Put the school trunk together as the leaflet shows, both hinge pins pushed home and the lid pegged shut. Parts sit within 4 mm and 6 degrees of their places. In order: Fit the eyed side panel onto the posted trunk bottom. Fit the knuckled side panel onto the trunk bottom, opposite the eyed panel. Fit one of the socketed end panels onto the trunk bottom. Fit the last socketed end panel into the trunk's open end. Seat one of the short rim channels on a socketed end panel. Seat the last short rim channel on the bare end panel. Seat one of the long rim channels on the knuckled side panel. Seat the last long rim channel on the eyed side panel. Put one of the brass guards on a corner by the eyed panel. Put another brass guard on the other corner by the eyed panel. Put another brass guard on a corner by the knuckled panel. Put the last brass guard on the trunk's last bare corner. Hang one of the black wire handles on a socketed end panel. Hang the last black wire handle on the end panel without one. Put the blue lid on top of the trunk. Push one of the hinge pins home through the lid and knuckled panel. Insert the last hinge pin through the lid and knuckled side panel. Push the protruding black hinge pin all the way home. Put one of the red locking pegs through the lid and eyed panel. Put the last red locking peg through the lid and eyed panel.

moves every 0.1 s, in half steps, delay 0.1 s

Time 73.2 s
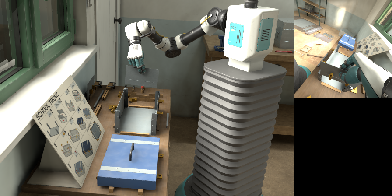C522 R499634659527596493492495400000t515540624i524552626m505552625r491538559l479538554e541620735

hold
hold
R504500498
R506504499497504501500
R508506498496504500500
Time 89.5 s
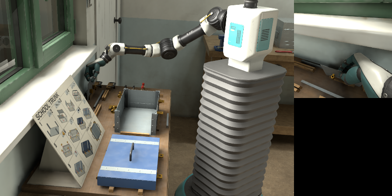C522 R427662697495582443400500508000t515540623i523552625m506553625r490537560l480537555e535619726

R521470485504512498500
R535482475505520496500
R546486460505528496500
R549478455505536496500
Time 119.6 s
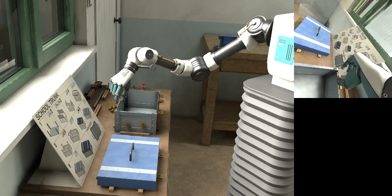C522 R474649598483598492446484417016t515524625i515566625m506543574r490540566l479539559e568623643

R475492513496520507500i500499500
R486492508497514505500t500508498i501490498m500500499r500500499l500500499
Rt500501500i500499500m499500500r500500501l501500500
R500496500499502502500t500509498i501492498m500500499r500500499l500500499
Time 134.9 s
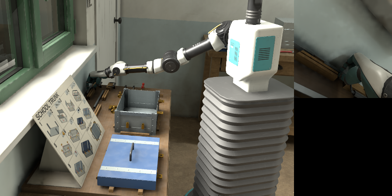C522 R422682716458591503410458508000t516538624i518556625m507544564r490541557l478541552e537628689

R504484498r500502499
R506482499
R506482499
R506486499
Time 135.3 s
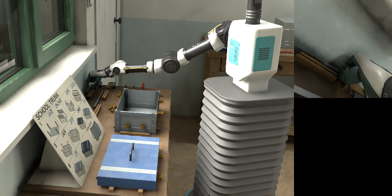C522 R422680716458591503410458508000t515538624i516556625m507545563r490543556l478542551e539630689

hold
hold
hold
Rt503517494i503483493r500498501l501499502
hold
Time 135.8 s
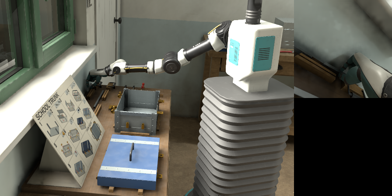C522 R422680716458591503410458508000t515538624i516556625m507545563r490543556l478542551e539630690

Rr500498501
Rr500498501l501498501
Rr500498501
Rr500498501
hold
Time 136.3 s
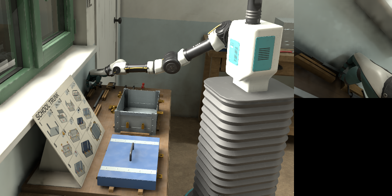C522 R422680716458591503410458508000t515537624i517555625m507545563r490539558l479539553e539630690

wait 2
R505480496500498500500
R509462494498496499500
R519444488497492498500
R533434478496488495500
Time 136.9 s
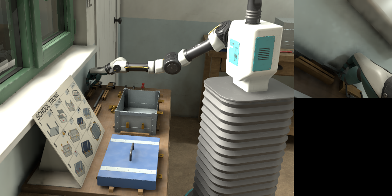C522 R423674715459591502409459506000t515537624i517555625m507545563r490539558l479539553e542632692

R547426466497480493500
R559422454498472492500
R569432446502464489500
R572442441505460489500
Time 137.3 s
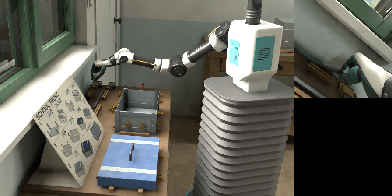C522 R431663709462593496408462495000t515537624i517555625m507545563r490539558l479539553e549637699

R572456441506458490500
R568464443506458490500
R567472445506458490500
R567474445506458490500
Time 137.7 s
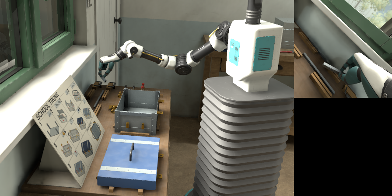C522 R444655698470595491410469469000t515537624i517555625m507545563r490539558l479539553e557637709

R567476445506458490500
R567478445506458490500
R569480446506458490500
R569480446505458489500
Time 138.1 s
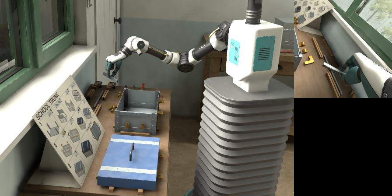C522 R457652688479597489420476444000t515537624i517555625m507545563r490539558l479539553e561635716

R568480448504460490500
R569482446504458490500
R571484447504458490500
R569484449504458490500
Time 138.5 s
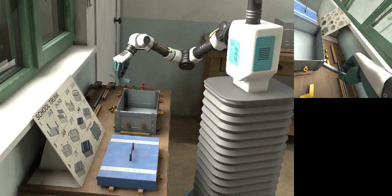C522 R471649678488599488437483424000t515537624i517555625m507545563r490539558l479539553e563633719

R569488449502458489500
R569492449502460489500
R569500449504460490500
R570508452503460492500
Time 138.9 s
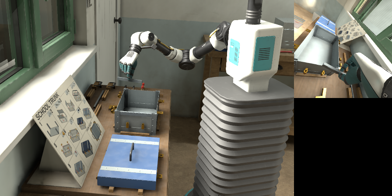C522 R484648668497599489458488410000t515537624i517555625m507545563r490539558l479539553e563633720

R564514457504464493500
R554516466503470495500
R541514472502476497500
R529512480501482498500
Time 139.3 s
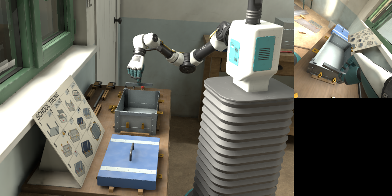C522 R496651660503600491481492402000t515537624i517555625m507545563r490539558l479539553e564638715

R519506488501490498500
hold
hold
R502496497
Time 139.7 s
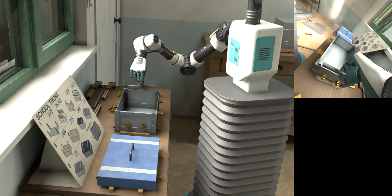C522 R499652659504600492486493401000t515537624i517555625m507545563r490539558l479539553e564639714

hold
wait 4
R501498498
R500498500
hold
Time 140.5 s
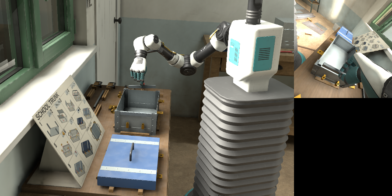C522 R499652659504600492485493401000t515537624i517555625m507545563r490539558l479539553e564640713

hold
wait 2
R503500499
R503502499501500498500
R503504499502500497500
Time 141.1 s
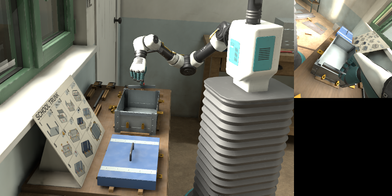C522 R498653659504600492485493401000t515537624i517555625m507545563r490539558l479539553e564640713

R501504498
R501506498
R501508498
R503510499
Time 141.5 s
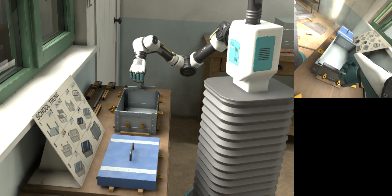C522 R498655659506600493485494401000t515537624i517555625m507545563r490539558l479539553e564641712

R504508498
R504506498
R502504497
R501496498
